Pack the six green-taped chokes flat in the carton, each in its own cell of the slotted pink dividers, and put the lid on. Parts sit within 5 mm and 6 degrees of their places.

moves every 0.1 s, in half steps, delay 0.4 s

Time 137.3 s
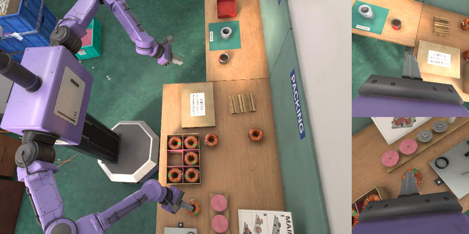C568 R473774245562572469456500410000e381686226 L467750414564577502503500400000e382686477

R500506500500500500510
R498502500500500500508
hold
R500500498
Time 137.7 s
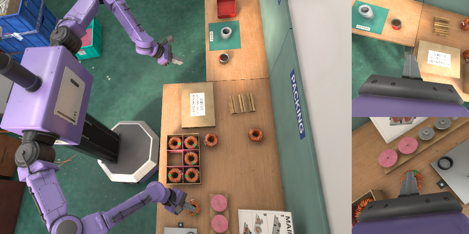C568 R475780244562572469456500410000e384688227 L467750414564577502503500400000e382686477

hold
hold
R500484500
R500466500
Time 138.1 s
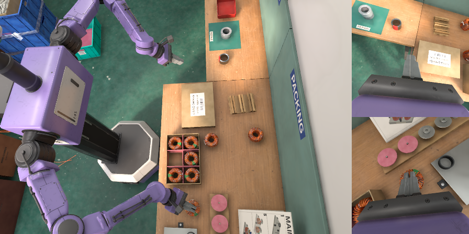C568 R475781244562572469456500410004e384689227 L467750415564577502503500400000e382686477

R502428500
R499402504
R493394524
R481406549
R472436583
R461462612
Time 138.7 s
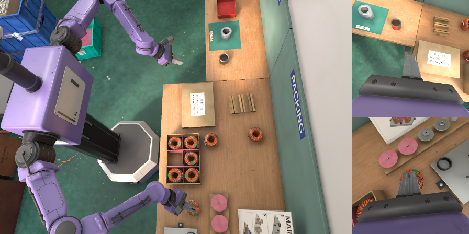C568 R475777243562572469456500410004e383687226 L467750414564577502503500400000e382686477

R455482631
R452490638
R451496640
R451498640
